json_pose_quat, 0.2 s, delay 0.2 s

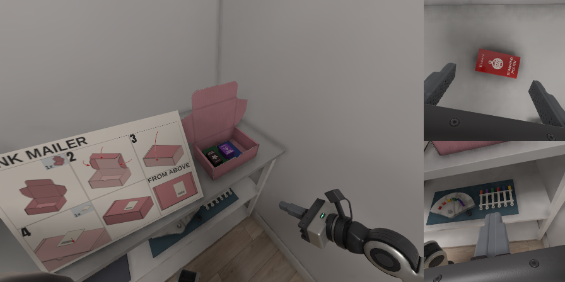R 353 -177 22, 55 61 -57, 74 -67 0, 0. L 283 779 71, 39 20 -90, 46 -89 0, 102. Base. Head 10 42. Camera 122 15 474, 73 13 -67, 17 -98 0
{"right": {"position": [0.353, -0.177, 0.022], "rotation": [0.188, -0.809, -0.362, -0.423], "gripper": 0.000}, "left": {"position": [0.283, 0.779, 0.071], "rotation": [0.052, -0.947, -0.232, -0.216], "gripper": 0.102}, "base": [0.000, 0.000, 0.000], "head": [0.176, 0.733]}

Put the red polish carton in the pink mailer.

{"right": {"position": [0.353, -0.177, 0.021]}, "left": {"position": [0.288, 0.780, 0.062], "rotation": [0.052, -0.946, -0.232, -0.220], "gripper": 0.101}, "head": [0.173, 0.732]}
